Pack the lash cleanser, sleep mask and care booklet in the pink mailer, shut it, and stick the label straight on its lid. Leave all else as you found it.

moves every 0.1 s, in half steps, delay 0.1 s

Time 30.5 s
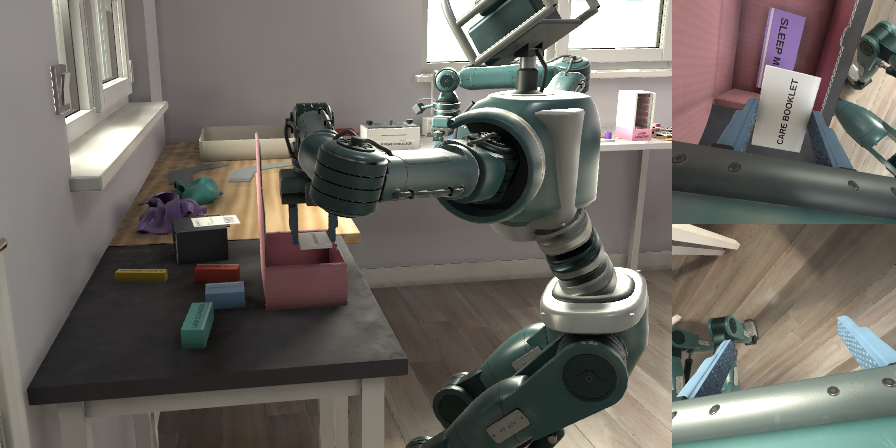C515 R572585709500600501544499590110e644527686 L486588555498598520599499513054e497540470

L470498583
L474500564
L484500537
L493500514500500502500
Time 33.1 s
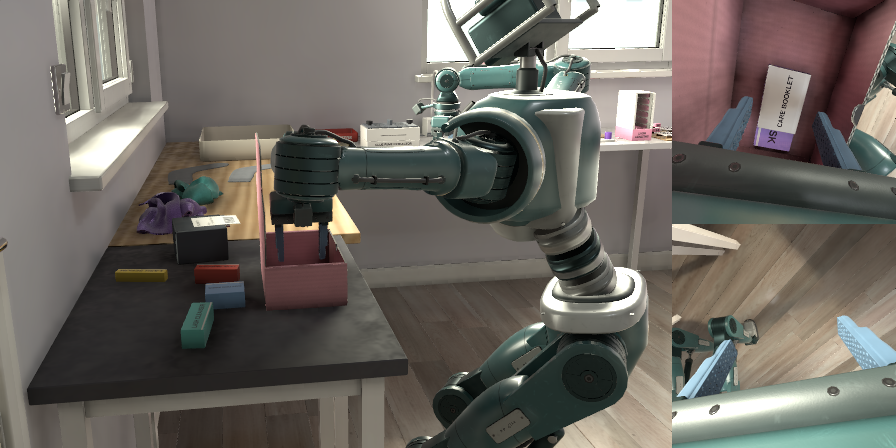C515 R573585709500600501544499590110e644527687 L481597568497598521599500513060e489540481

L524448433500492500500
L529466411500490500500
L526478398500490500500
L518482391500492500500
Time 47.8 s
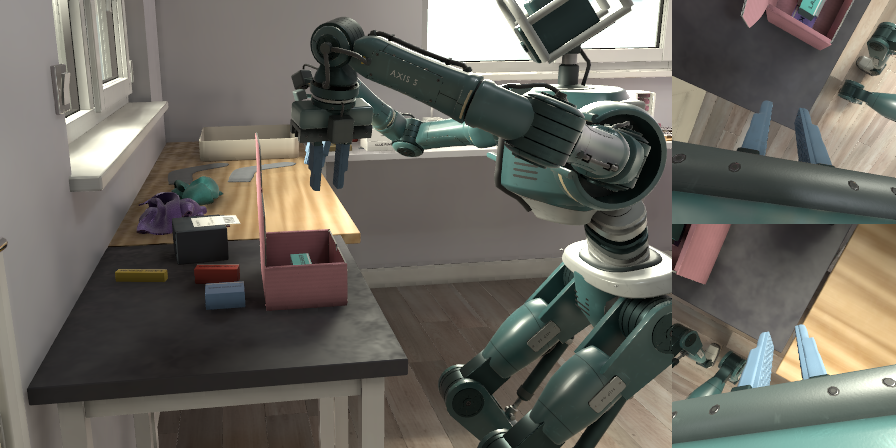C515 R483573652475593472421497562026e543565703 L489556515492597523595500533026e559530486

R441478405505456503500e430458418 L418516562500520502500
R444476406504454501500 L421522559500518500500
R446476406506454499500 L434522552498516500500
R448478405508454498500 L448520541498512502500
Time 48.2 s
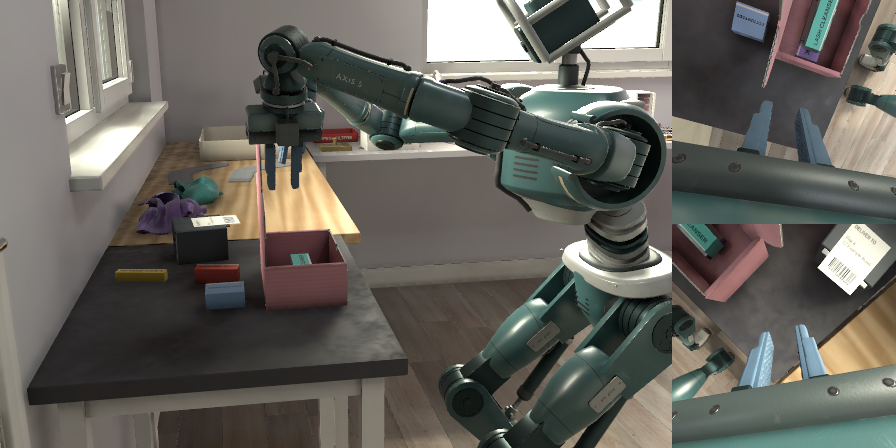C515 R470568632485594469406496532026e528556683 L473559528495597524598500519026e545529507

R455480410508456498500 L468514522500506502500
R460482417508458498500
R466486432508466498500
R479490452506476499500
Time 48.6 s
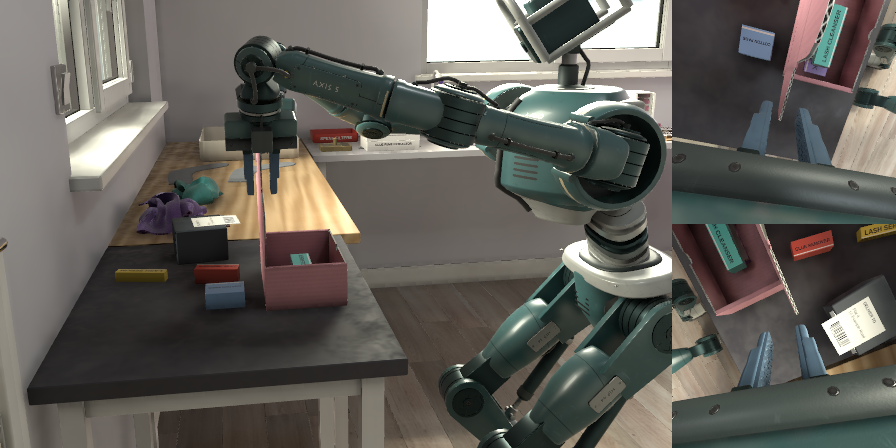C515 R461564614497596472400497501026e522543658 L468562533496597524599500515026e542530515

R485494471504484499500
R487496480502488500500
R486496476502490498500
R491498479504492499500 L500500500
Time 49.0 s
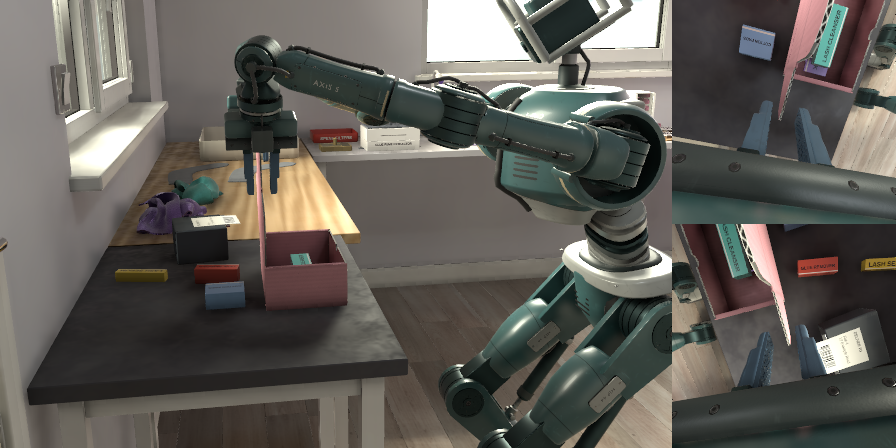C515 R458562608502597475401499489026e523534643 L468562533496597524599501515026e542530515

hold
R498500500500498500500
hold
R500500498500500500500
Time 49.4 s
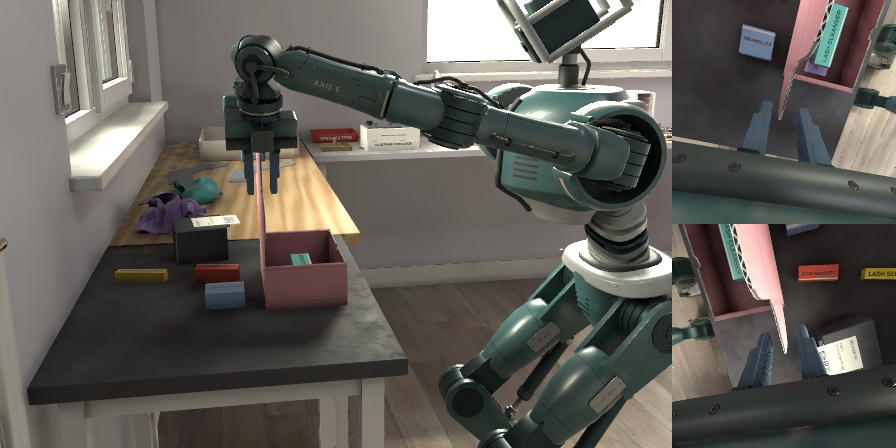C515 R457562606503597476401499486026e525530636 L468562533496597524599501515026e542530515

hold
hold
R502516502 L499514504500502500500
R507532503500502498500 L498530511
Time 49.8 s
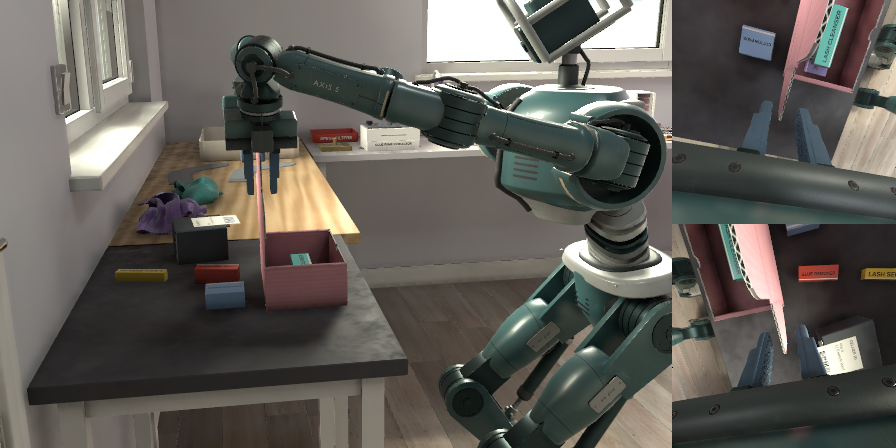C515 R457562605503597476401499486026e524533639 L468562533496597524599501515026e542530515

R507546505 L497544513500502498500
R508546498500502498474 L499546513500502498474
R505542495500500500500 L500540510
R503534495 L500532508500502500500e502510489
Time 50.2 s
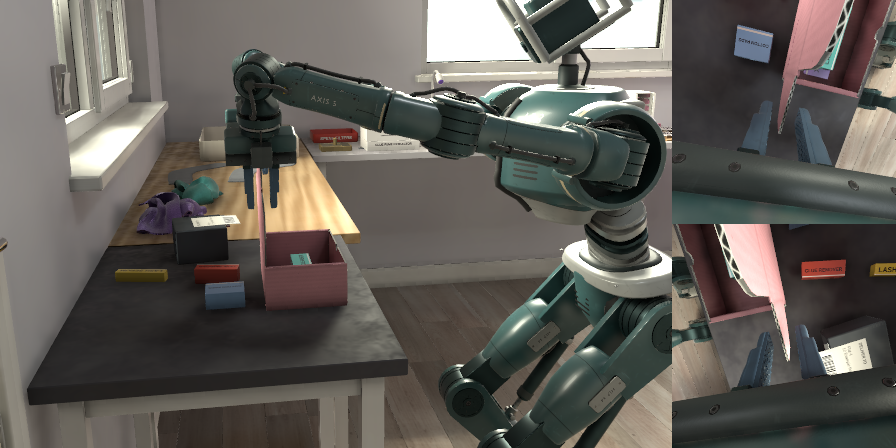C515 R458571606503597476401500487021e522543647 L467571535497597524599500513019e541535512

R501518496 L499518504
hold
hold
R500500500500502500500 L500502502500498500500
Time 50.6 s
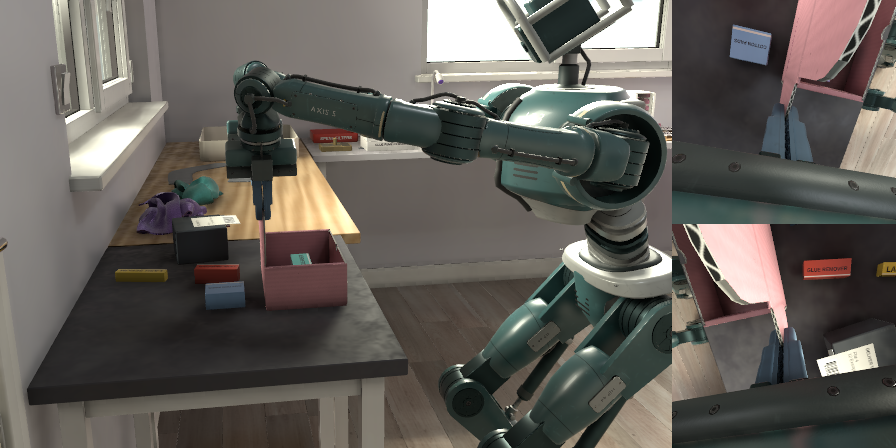C515 R458574605503597476401500487002e521545648 L467573536497597524599500513002e542535512

R504500499500514500500 L505502503500484500500
R510500500500530500500 L509502504500470500500
R514500499500546500500 L512502506500454500500
R516500496500556498500e502522543 L514502509500444500500
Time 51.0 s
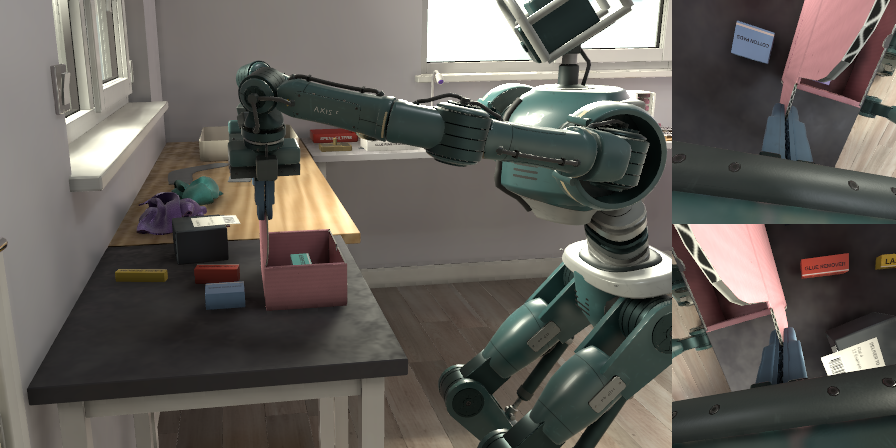C515 R460574605499597476400500502002e521549654 L468573536493597523596500527002e544536505

R517500494500562498500 L517504511500436500500
R519500492500564498500 L515504513500434498500e520490471
R518500490500566498500 L514504515502434498500e516484480
R518500488500566498500 L512504516500434498500
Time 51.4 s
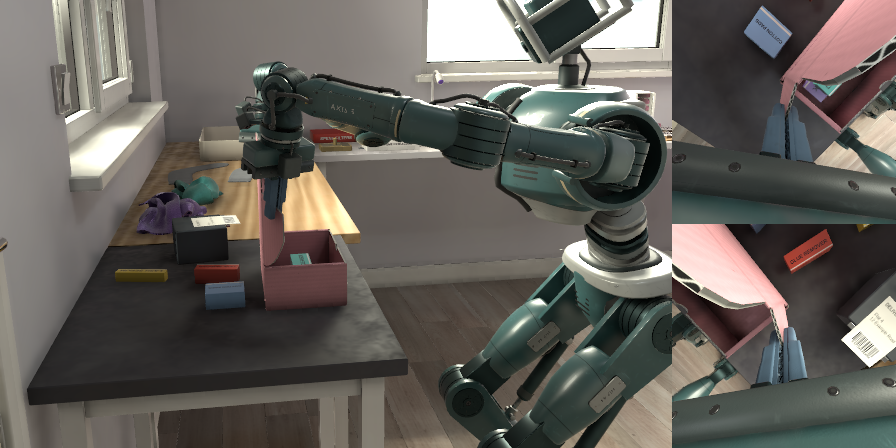C515 R463574604489597478411499545002e522553660 L472573538484597518575500566002e548534498

R515500486500566498500 L510504518500434500500
R513500485500564498500 L508504519500436500500
R511500483500564498500 L506504519500436498500
R511500483500566498500 L504504519500434500500
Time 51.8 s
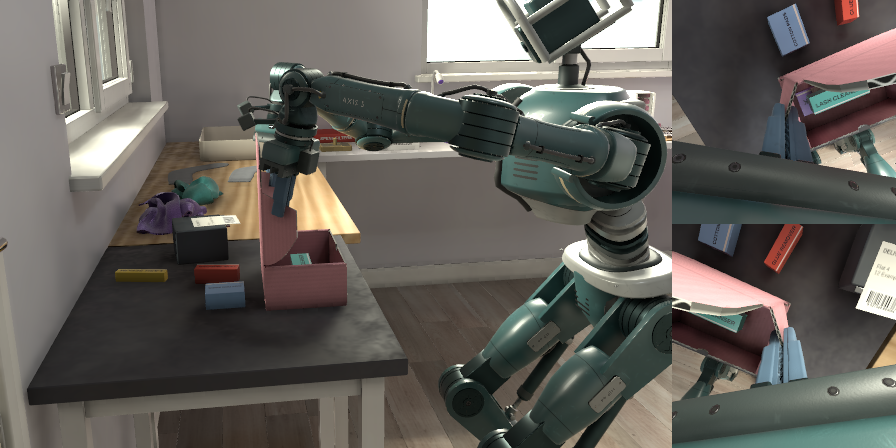C515 R466574602479597486441499581002e522555660 L474573541477597509537500593002e549531498

R511502483498564500500 L506506519500436502500e497482515
R515504484497558505500e500492498 L508508517500440508500e502480508
R522510489494546518500e503504524 L518514514499454521500
R530518495491534531500e505522542 L527522510498466535500
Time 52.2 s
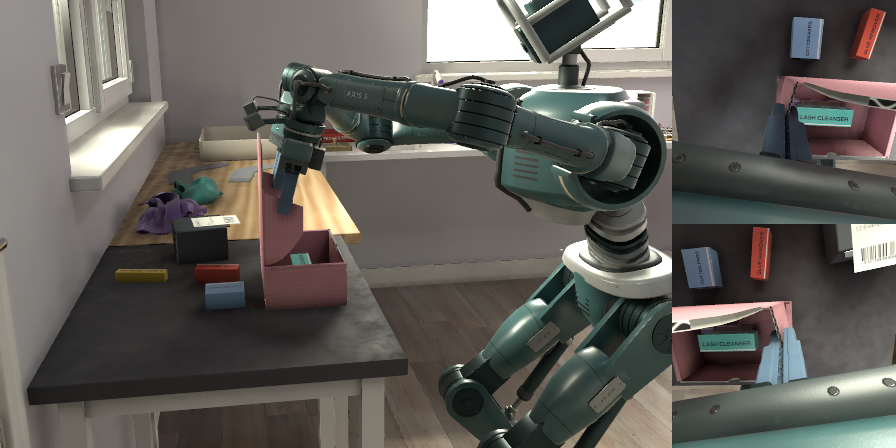C515 R469574599471595495481499598002e522555659 L475574545471596498494500600002e550527498

R539526499488518546500 L536532506495480548500
R542534505488506554500 L540538503493490557500
R541540507489502558500 L539546501491498560500
R539544508489502558500 L537550502491498560500
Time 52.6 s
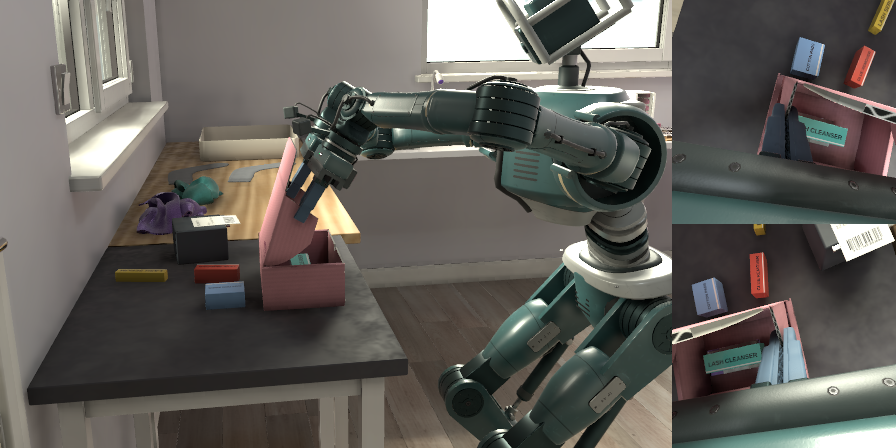C515 R477580598437577494492501600002e526565672 L483579547438578491483498598002e557529488

R532548507488500556500 L531552501491498560500
R528548506488500554500 L527552500491498558500e483556498
R521542503490500545500e532560523 L518546500493498549500e480554511
R515532503492500535512e526548517 L512536499494498538512
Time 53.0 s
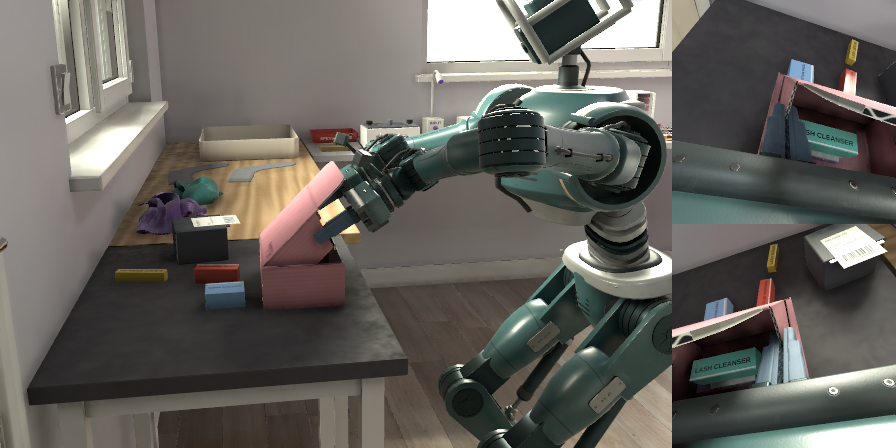C515 R483589599410543491491503600002e532578679 L490589548411544488485496599002e555540487

R509520502494498520500 L508520498497498521500
R506508501 L506506501
R517496502 L516492500
R530490503502498498510 L531486501500500498510
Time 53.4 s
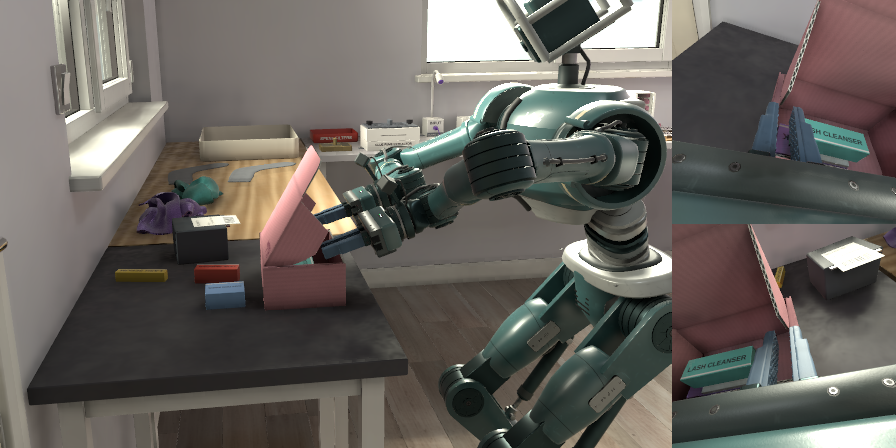C515 R485592600405530489490504599014e534581680 L492592548406531487485496599014e554543488

R535488502504490499500 L541468491497508497500
R533486501506480499500 L544452478492518492500
R524488499512466497500 L539436464485528487500e600438426
R516492496516456496540e520454567 L531424458481536482506e636436422
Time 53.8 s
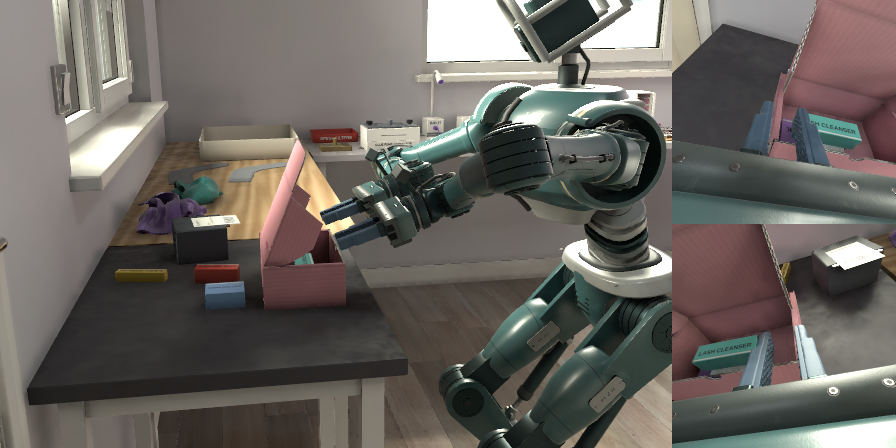C515 R492590600407532480480502598024e536578686 L500585545407535494493500600024e566536478

R508498500518450496540e526444576 L526416463477542481500e647446427
R507500503519450494540 L526412478475546481500e632462451
R506502509521450491538 L521412501474550483500
R507504513522450491500 L517414521472550486500e557472491
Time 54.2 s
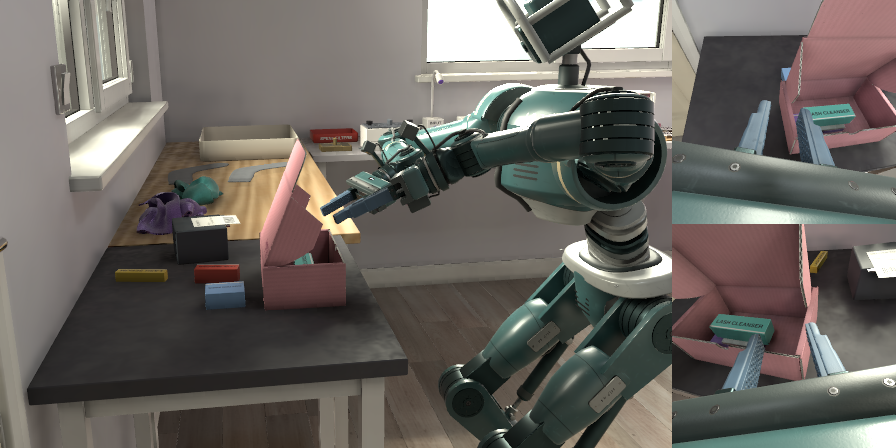C515 R494590600421541455447491584055e542567701 L506567539413547514525516596030e592527466

R504504518522450491500 L514422544471550490500
R503502520524450488500 L508434564470550493500
R501502520524452486500 L500448580470548495500
R496502519526456486500 L491460588470548497500
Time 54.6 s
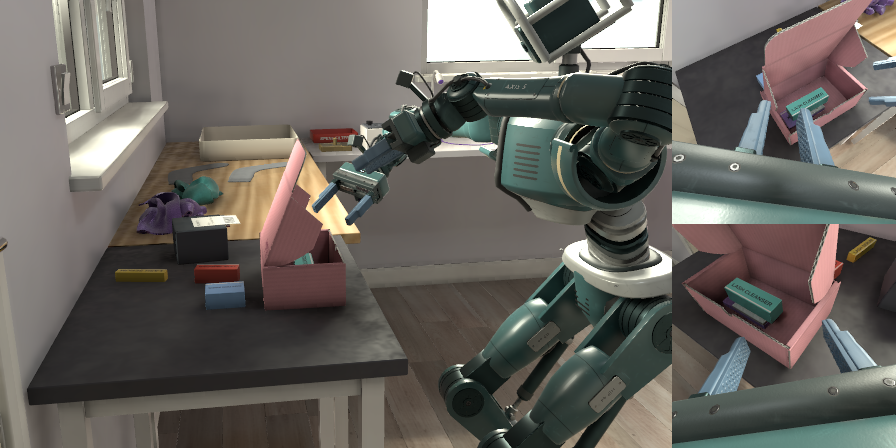C515 R495590604444556439420484558080e548553709 L508551549425557532557532576030e591517471

R489504515527456485500 L481472595469548499500
R486506511529456485500 L471482597469550501500e427452568
R479506505531456485500 L460492593469548501500
R470504497531456485500 L453500583469546501500
